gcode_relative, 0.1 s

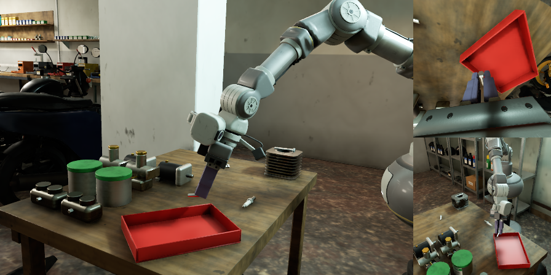R 527 458 76, 25 25 -93, -46 88 11, 13. Camera 155 1111 356, 48 -86 -20, -87 -49 4

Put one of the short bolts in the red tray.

G91 G1 X-2.0 Y4.7 Z-10.8 A0.5 B0.6 C0.3 S0.0
